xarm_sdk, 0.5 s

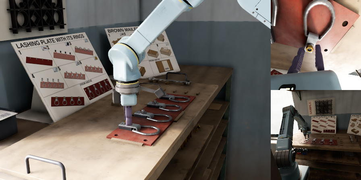R 625 79 870, 0 -1 -100, -54 84 0, 32. Base. Camera 256 816 1187, 41 -87 -26, -91 -42 -2
arm.set_servo_cartesian([625.4, 78.6, 869.7, -179.7, -0.1, -147.2])
arm.set_gripper_position(379)
base.move(0.0, 0.0, 0.0)

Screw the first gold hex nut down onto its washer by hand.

arm.set_servo_cartesian([618.4, 64.5, 869.3, -180.1, 0.0, -84.0])
base.move(0.1, 0.0, 0.0)
